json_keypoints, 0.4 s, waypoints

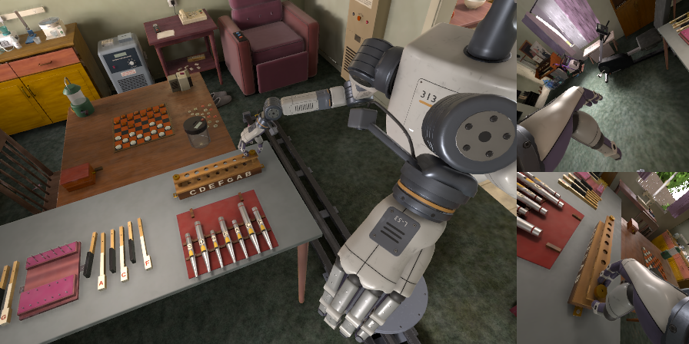R 201 -628 910, -1 -1 -100, 84 -55 0, 36, tips 15 21 124, 24 72 125, 6 72 125, -10 40 66, -22 39 60. L 571 88 1417, 0 0 -100, -100 0 0, 96, tips 15 12 123, 21 -106 124, 4 -106 125, -13 -107 122, -28 -104 102. Base. Camera 748 147 1816, -40 -55 -74, -74 67 -10
{"right": {"points": [201.6, -626.8, 1030.4, 177.4, -612.5, 910.4, 224.2, -643.1, 910.3], "thumb": [15.2, 21.1, 123.9], "index": [24.1, 72.0, 125.0], "middle": [6.4, 72.2, 125.2], "ring": [-9.7, 40.3, 66.0], "little": [-21.7, 38.7, 59.9]}, "left": {"points": [571.2, 88.1, 1536.8, 513.2, 88.0, 1416.8, 629.2, 87.9, 1416.9], "thumb": [15.1, 12.0, 123.1], "index": [21.1, -105.7, 124.2], "middle": [4.0, -106.2, 125.3], "ring": [-12.5, -106.9, 121.5], "little": [-28.1, -104.4, 102.2]}, "base": [0.0, 0.0, 0.000]}

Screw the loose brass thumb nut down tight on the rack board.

{"right": {"points": [201.9, -629.3, 1030.3, 175.8, -634.2, 910.4, 227.4, -624.7, 910.3], "thumb": [15.2, 26.6, 123.9], "index": [24.0, 66.3, 125.0], "middle": [6.4, 65.4, 125.1], "ring": [-9.7, 40.3, 66.1], "little": [-21.5, 38.7, 60.1]}, "left": {"points": [572.1, 88.0, 1536.4, 514.1, 88.0, 1416.4, 630.1, 87.9, 1416.4]}}
